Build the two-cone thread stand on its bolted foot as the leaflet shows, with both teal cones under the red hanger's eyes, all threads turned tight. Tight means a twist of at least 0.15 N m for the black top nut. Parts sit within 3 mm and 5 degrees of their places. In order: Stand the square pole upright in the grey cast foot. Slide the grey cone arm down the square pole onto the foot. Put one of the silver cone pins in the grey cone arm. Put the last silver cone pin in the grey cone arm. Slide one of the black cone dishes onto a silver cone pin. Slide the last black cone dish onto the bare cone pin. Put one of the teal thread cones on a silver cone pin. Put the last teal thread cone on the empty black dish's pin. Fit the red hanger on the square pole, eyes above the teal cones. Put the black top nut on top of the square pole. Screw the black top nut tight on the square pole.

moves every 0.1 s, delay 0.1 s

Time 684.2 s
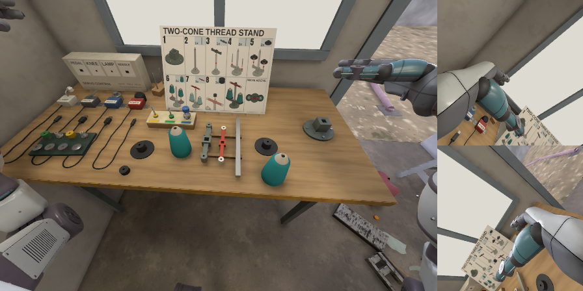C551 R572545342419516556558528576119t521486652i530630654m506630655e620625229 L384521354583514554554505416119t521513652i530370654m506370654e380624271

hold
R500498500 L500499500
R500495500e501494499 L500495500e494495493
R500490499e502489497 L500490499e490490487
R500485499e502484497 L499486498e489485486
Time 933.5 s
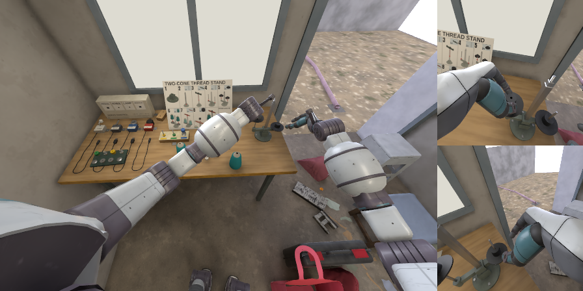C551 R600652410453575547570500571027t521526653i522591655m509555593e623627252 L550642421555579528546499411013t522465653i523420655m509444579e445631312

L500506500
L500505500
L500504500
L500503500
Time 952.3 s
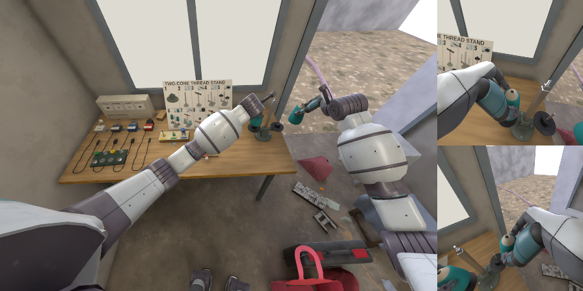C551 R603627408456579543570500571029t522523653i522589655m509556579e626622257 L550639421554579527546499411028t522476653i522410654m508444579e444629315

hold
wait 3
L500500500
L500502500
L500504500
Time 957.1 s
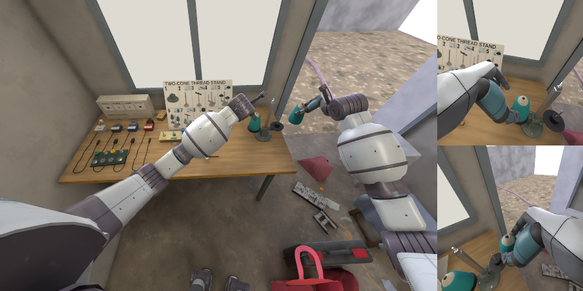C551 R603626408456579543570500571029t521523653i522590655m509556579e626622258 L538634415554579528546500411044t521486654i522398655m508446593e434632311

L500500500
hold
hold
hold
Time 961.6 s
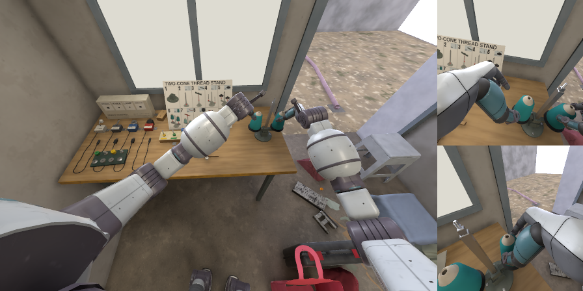C551 R590650422456579543570500571029t522524653i522590655m509556579e611629267 L538634415554579528546499411044t521486654i522398655m508446593e433632311

hold
hold
hold
hold
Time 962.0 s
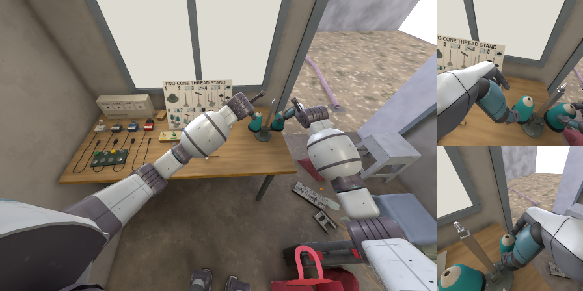C551 R589649422456579543570500571029t522523653i522590655m509556579e611629267 L538634414554579527546499411044t521486654i522398655m508446593e433632311

hold
hold
hold
hold
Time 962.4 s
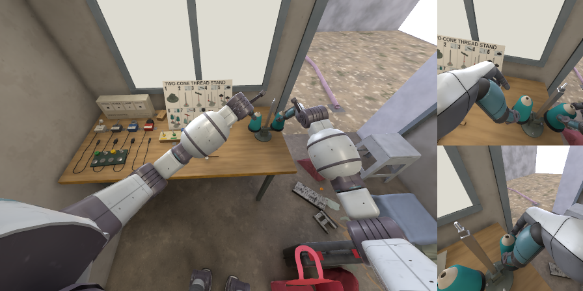C551 R589649422456579543570500571029t521523653i522590655m509556579e611629267 L538634414554579528546499411044t521486654i522398655m508446593e433632311

R500500499t500510499i501490499
Rt500502500i500498500
Rt500499500i500500499
Ri500501500
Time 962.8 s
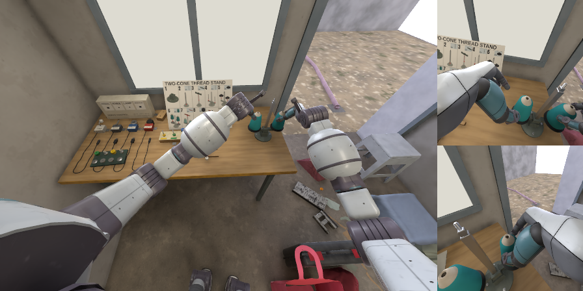C551 R589649422456579543570500571031t521522653i522590655m509556579e611629267 L538634415554579528546499411044t521486654i522398655m508446593e433632311

Rt500499500
Ri500501500
Rt501496500i500503500
Rt500492500i499509500m500499505
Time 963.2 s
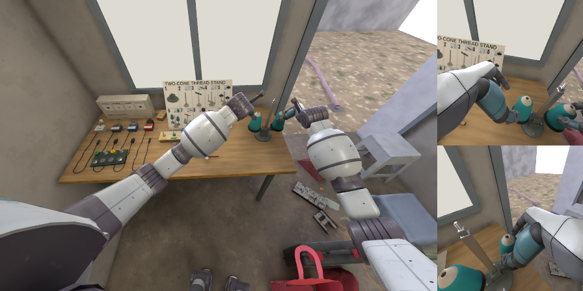C551 R589649422456579543570500571033t521521653i522592655m509556579e611629267 L538634414554579528546499411044t521486654i522398655m508446593e433632311

Rt500492500i499509500m500498509
Rt500496500i500506500m500498509
Rm500500507
Rm500500505
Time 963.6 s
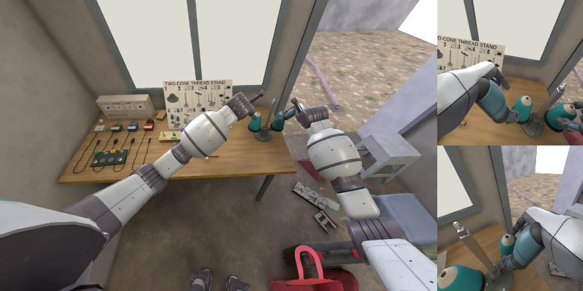C551 R589649422456579543570500571044t521514653i521601655m509554588e611629267 L538634414554579528546499411044t521486654i522398655m508446593e433632311

R501498499
R506491494m500500502
R513484488
R517478483
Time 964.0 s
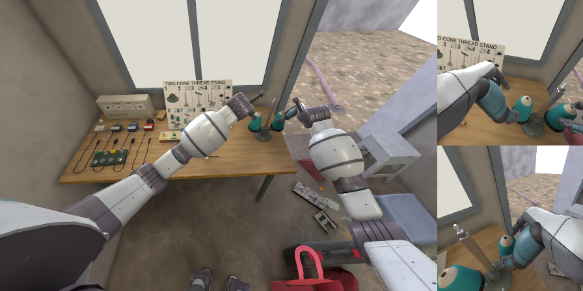C551 R591647420456579543570500571044t522514653i521601655m509554592e612629266 L538634414554579527546499411044t521486654i522398655m508446593e433632311

R519476481
R517477483
R513483487
R506492493
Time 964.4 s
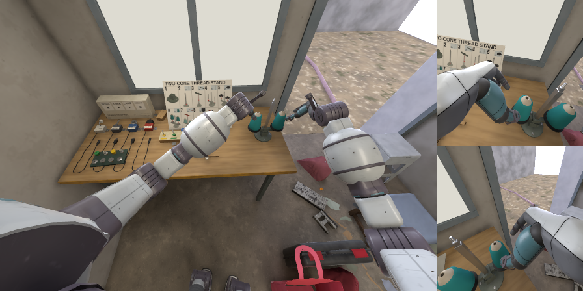C551 R598637413456579543570500571044t522514653i521601655m509554592e619627261 L538634415554579528546499411044t521486654i522398655m508446593e433632311

hold
hold
hold
R500499500t500503500i500498500 L486503494500501502500t500498500i499502500
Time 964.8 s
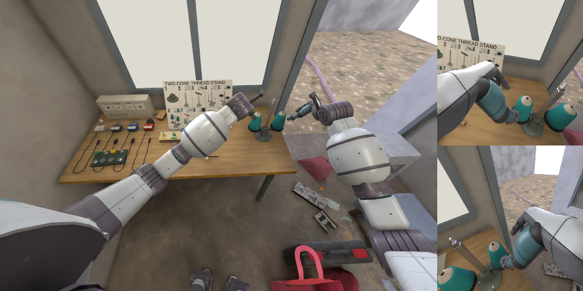C551 R599636412456579543570500571044t522514653i521601655m509554592e621626259 L538634414554579527546499411044t521486654i522398655m508446593e433632311

Rt500506500i500494500 L470507487499503504500t500495500i499506500
Rt500509500i500491500 L455511482498504506500t500491500i500509500e456501488
R496498499t500511500i501490500 L449512480498505506500t500489500i501510500e449498486
R484495495500503500500t500510500i501495500 L445513479498505507500t500489500i501510500e446496483
